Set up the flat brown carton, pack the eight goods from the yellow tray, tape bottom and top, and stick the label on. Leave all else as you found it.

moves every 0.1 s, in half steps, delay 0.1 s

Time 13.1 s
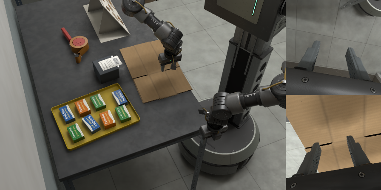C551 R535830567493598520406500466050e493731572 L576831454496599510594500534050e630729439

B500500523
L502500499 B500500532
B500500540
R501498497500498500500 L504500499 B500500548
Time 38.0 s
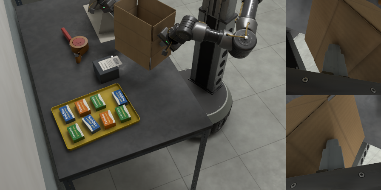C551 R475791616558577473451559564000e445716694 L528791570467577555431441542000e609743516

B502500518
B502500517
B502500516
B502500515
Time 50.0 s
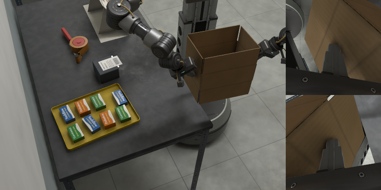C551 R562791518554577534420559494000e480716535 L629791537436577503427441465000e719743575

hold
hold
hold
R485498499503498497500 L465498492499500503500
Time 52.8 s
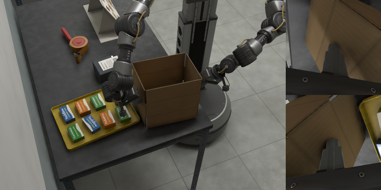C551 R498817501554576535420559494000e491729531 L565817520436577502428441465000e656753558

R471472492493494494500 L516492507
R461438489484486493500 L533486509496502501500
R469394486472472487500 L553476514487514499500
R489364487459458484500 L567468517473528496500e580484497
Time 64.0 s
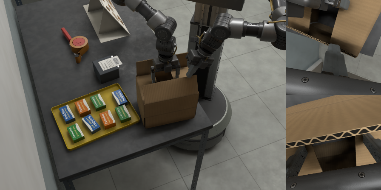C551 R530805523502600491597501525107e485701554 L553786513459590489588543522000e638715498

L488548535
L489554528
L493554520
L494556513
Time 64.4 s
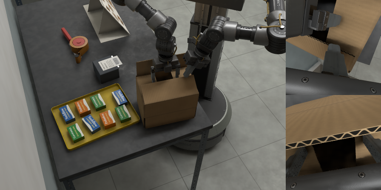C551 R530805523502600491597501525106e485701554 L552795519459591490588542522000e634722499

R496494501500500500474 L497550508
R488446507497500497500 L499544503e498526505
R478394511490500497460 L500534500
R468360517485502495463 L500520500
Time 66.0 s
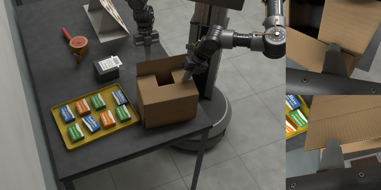C551 R510782534509593464597500525000e454688581 L551803520459591489588542522000e634728500

R510512460507500502500
R512518453510500503500
R513526450509500501500
R511534451508500503500
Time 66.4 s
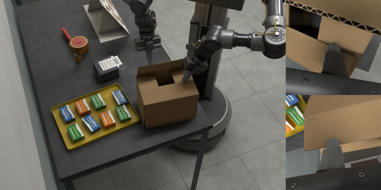C551 R512784526508594468597500525000e459689574 L551803520459591489588542522000e633728500

R511540455509500501500
R510546460510500503500
R509550467510500503500
R507554474510500503500e533528468
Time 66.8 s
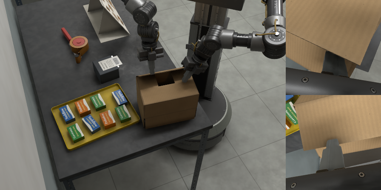C551 R514791518507596473597500525000e466694567 L551803520459591489588542522000e633728500

R505556481509500501500
R504556488509500501500
R502552493510500503500
R500550496
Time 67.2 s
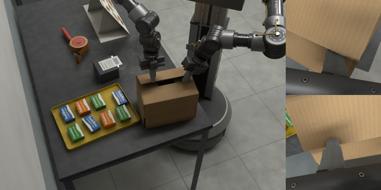C551 R515799515506597477597500525000e470699563 L552803520459590490588543522000e634728500

R500538496
R499522498503500501500
hold
hold
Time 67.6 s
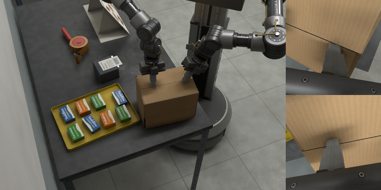C551 R515804514505598479597500525000e472702561 L552803520459591489588542522000e634728500

R500480504 L497486499
R497454508 L497470499
R496432517 L500454494
R494428524 L501448491
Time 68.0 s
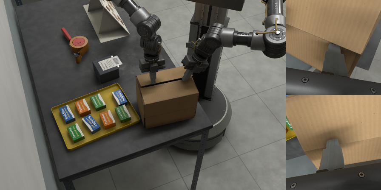C551 R515797516505598480597500525000e471697563 L551799519459591489588542522000e633724499

R494422528 L503444486
R490424530502500499510e481438529 L505446481
R473432547503498501507e469440542 L507446478
R449446567505494502510e450450560 L505448479500500500510
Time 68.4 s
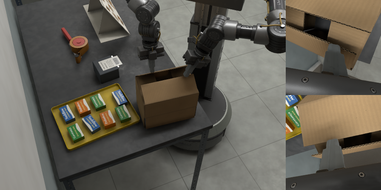C551 R512782522505598480597500525000e466686569 L552788516459591489588542522000e635716498

R424472592505494502500e430472579 L503456486503494501507
R405494603507494502505 L499466492505488502520
R393514612507494502500 L495476498511474502500
R393524610508492503505 L494482500519462504531
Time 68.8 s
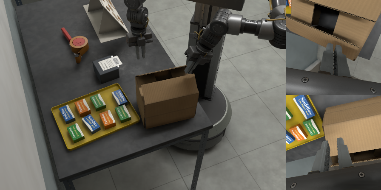C551 R498779538504598483596501529015e456682581 L553781514459590489586543528004e637712498

R396530607506492504500 L491486505524450506500
R395532605505494502505e428548629 L492486507526444507533e487490499
R395534605505494502500e434554639 L492486512526440507500e482470503
R396538607505494502500e448564642 L488486513526438507519e483468500
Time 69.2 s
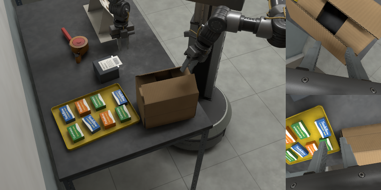C551 R475786562503599487594501534026e437691612 L551778515459591490566537566050e634709498

R395538605505494502500e461560644 L484486515528438506500
R393540606505494502505e476552642 L486490514529436508511
R394540603506494504500e489544637 L487488511529436508500e479484502
R397542604506494504500e499542629 L490490513529438508515e482476505
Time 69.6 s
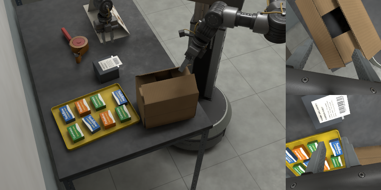C551 R455793582502600491593501538031e431701640 L548776518459591489530524592075e631706498

R399542604506494504500 L490490513528440506500e484476504
R396542602505494502505 L492490512528440506516e488492502
R394544603505494502500 L491492510524448506500
R394544603505494502505 L493494505519458505506
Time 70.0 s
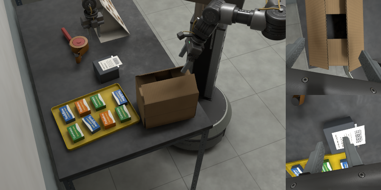C551 R435801602502600494591501542036e434709662 L546774520459591490491507599104e628703499

R396546602506494504500 L497500503512470504500
R395544601506494504505 L500500500510480503500
R395544601506494504500 L501500502504490500500
R395544601505494502505
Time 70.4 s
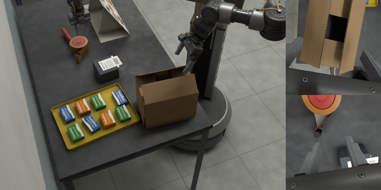C551 R417809620501600497589501545046e437712671 L546774520459591490476500597110e627704499

R397544600506492504500
R401542594506492504505
R419534574506492504500
R439524552506494504500
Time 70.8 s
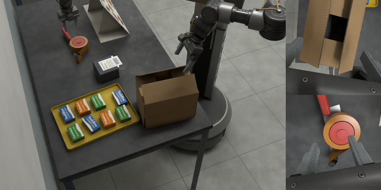C551 R398818640500600501587500549055e437713673 L546774521459591489475500597110e627704499

R468512523503496503500
R488504509
hold
hold
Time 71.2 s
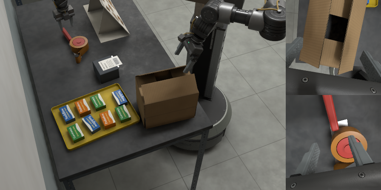C551 R392820645498600503586500551055e436713669 L546774520459591490475500597110e627704499

hold
R497522503506500504500
R494550511511500506500
R491584521520498512500e487530434 L499500498
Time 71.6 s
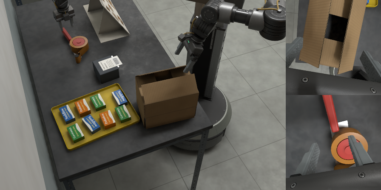C551 R392824646496600506586500551055e435714665 L546773521459591489475500597110e627704499

R489606526523498515495e488554419
R495618519518498512500e494576419
R497608510508500505488e504584432
R501578504
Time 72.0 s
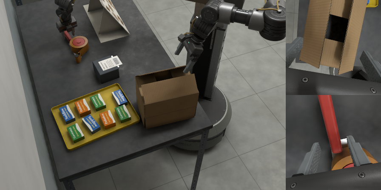C551 R390845649490598518586500552040e433727650 L546774520459591490475500597110e627704499

R501546502
R502518499
R502504499499500503460
hold
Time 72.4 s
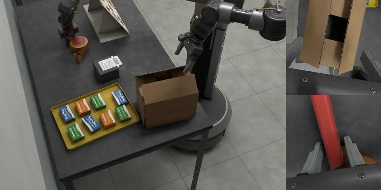C551 R391851650490598518586500551034e434732647 L546773520459591489475500597110e627704499

hold
hold
R498500501500500500500
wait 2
R500500500
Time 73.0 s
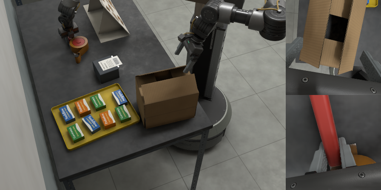C551 R391851650489598518586500552022e434732648 L546774520459591490475500597110e627704499

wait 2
R499478498
R499456498
R500440500
R503438501499500498500
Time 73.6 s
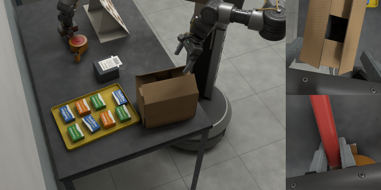C551 R390845650489598518586500552022e433726651 L545774520460591490475500597110e627704499

R504456500
hold
hold
hold
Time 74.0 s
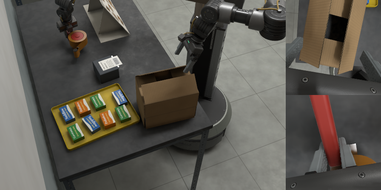C551 R391840650489598518586500552022e433723654 L546773520459591489475500597110e627704499

hold
R505494492489514498500 L500498500501500502500
R513488478478530498500 L497498499
R529476452466550496500
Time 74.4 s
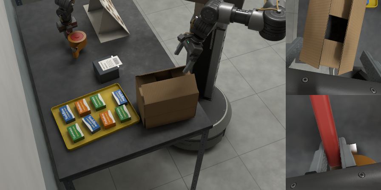C551 R391840648491599513590503544022e433722656 L545773520459591490475500597110e627704499

R543466423457564493500
R559454398452572486500
R569446383452576480500
R575440372452576476500
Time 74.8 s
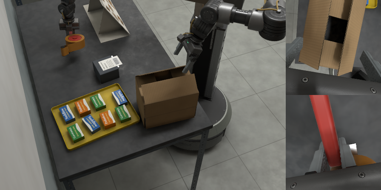C551 R401832631497599487600503497022e435716666 L545773520459591490475500597110e627704499

R577440372454572471500
R576438370457568467500
R576436370460564462500
R574436370463562459500
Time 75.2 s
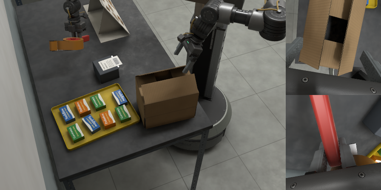C551 R415821606504592460586476454022e437713671 L545773520459591490475500597110e627704499

R575436372464558456500
R577436372465556454500
R577434372466552451500
R577434372468550446500
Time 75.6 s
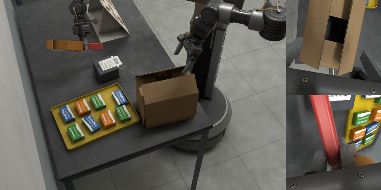C551 R429809581511578438550442436022e436713670 L545773520459591490475500597110e627704499

R574434375470546445500
R576434374471544441500
R575434377471540441500e487518443
R576432376471538436500
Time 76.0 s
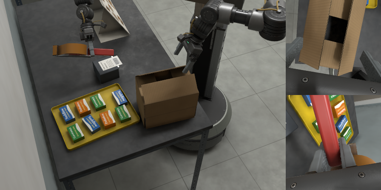C551 R441799560516562423509421439022e434715664 L545773520459591490475500597110e627704499

R574430375472534434500
R577434378474530428500
R575432379474526427500
R575432379475522424500
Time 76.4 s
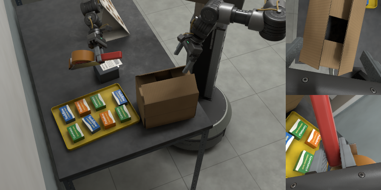C551 R457785533521535409453422460022e432723646 L545773520459591490475500597110e627704499

R572430380474518422500
R572432382475512418500
R570432387475508413500e529566397
R564440398475500413500
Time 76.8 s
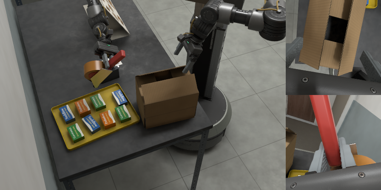C551 R471772510524506403414455476022e436735627 L545773520459591490475500597110e627704499

R553448415477496419500
R536462443480494433500
R521474471487494449500
R507488491492496473500
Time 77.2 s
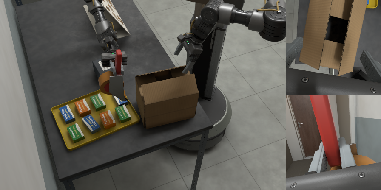C551 R478765498524483404403493477022e442745616 L545774520459591490475500597110e627704499

hold
hold
hold
R502498499
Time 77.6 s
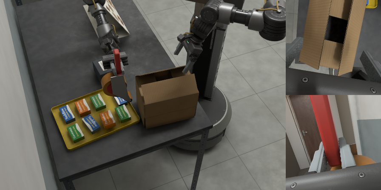C551 R479764497524479405403500475022e444749614 L545773520459591490475500597110e627704499

hold
hold
R503496501 L501498504
hold
L503498501
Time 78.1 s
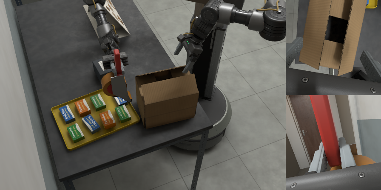C551 R479764497524479405403500475022e444749614 L545773520459591490475500597110e627704499

hold
hold
hold
R503498501 L501512502
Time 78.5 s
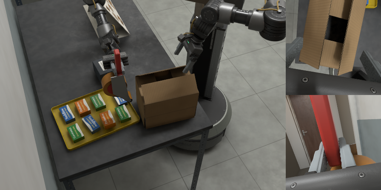C551 R479764497524479405403500475022e444748614 L545773520459591490475500597110e627704499

L501526502
R505500502 L501540504500498500500
R507502502 L501544504
R509504501 L501542504
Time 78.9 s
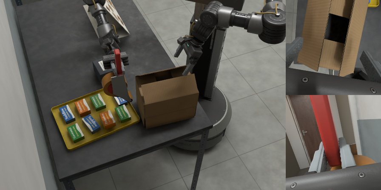C551 R480764497524479405403500475022e444749614 L545780520459591490475500597110e626709499

R507502502 L501538504500498500490
R508502503 L501538502
R508502503 L501546502500500500480
R510504505500498500500 L501548502
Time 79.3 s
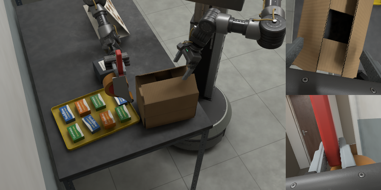C551 R481765497524479405403500475022e444750614 L545788521459591489474500597093e626715500

R510504503 L503546501500500500487
R511506502 L502540499
R510506503 L502538499498500501490
R510506503 L503538501500500500485e503524503
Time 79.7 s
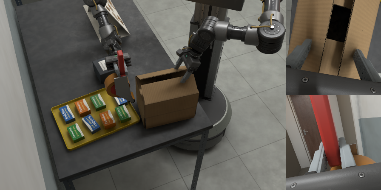C551 R483767498525479405403500475022e445751614 L545796521459591489474500597070e627722500

R508504503 L503536501500500500490e503522503
R509502501 L503532501e501520504
R507504502501498502500 L503530501500500500495
R507502502 L502524499
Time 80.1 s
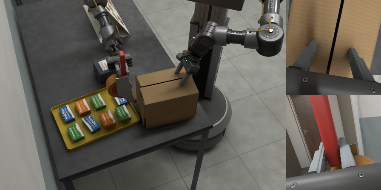C551 R484768498525479405403500474022e446751614 L545801521459590489474500597055e627726501

R505502502 L502522499
R506502500 L500516500
R504502500 L500516500
hold
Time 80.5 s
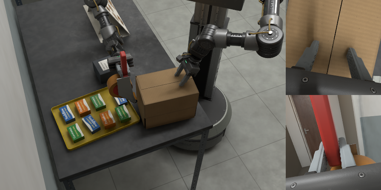C551 R485769499526480406404500474022e446752614 L545803521458590489474500597054e627727501

R500500500
hold
hold
hold
hold
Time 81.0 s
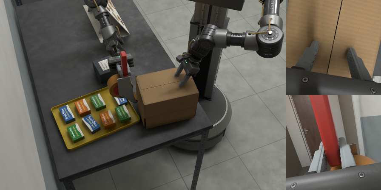C551 R485769499526480406404500474022e446752614 L545803521458590489474500597054e627727501

hold
R499500496
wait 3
R511498502e500498494
R526498505e502502495
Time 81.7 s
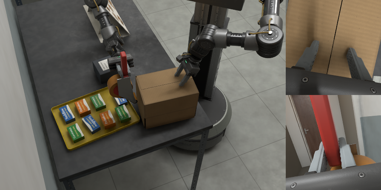C551 R485769499526480406404500474022e446752613 L545803521458590489474500597054e627727501

R533498509500500496500e504506494
R528496506502502493500
R519496504
hold
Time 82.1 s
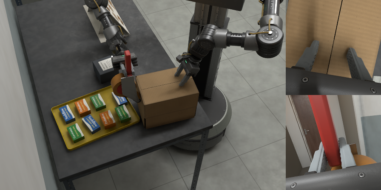C551 R490769500524480405403501475023e446753613 L545803521459590489474500597054e627728501

hold
hold
R504500499500498494500
R504500499501498491500
R506500500
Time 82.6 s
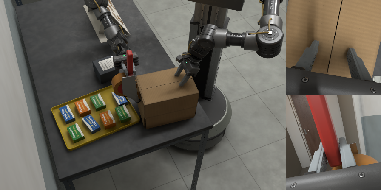C551 R491768500524479405403501475023e446753613 L545803521459590489474500597054e627727501

hold
hold
hold
R513498501
R523498504501498497500
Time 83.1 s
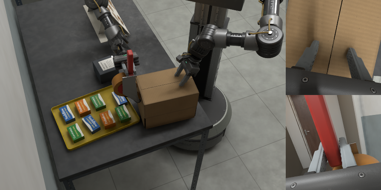C551 R491768500524479405403503475024e447753613 L545803521459590489474500597054e627727501

R533496507500498500500
R537498507
R537498507500498500500
R533498507500498500500
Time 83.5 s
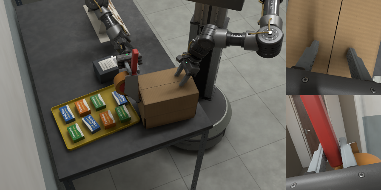C551 R495768502525480405403500475025e447754613 L545803521459590489474500597054e627727501

R526496505
R520498503
R514498503500500496500
hold
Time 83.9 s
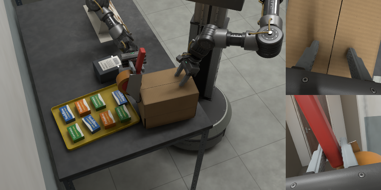C551 R500768503526480405403498474027e448755612 L545803521459590489474500597054e627727501

hold
hold
R511498500500494496500
R516494502501488497500
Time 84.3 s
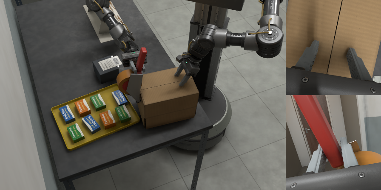C551 R500767503525480405403497475027e448755612 L545803521459590489474500597054e627727501

R521488505501490502500
R524482506500494504500
R530478506498496507500
R534474506498496507500
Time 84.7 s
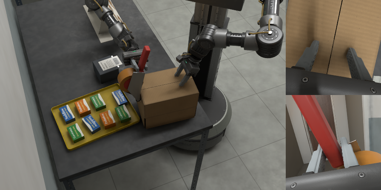C551 R504765504530481407405491471028e447753612 L545803521459590489474500597054e627727501

R537472507497496510500e498486488
R538476509496498512500e499488487
R540480510495498515500
R542484509495498515500
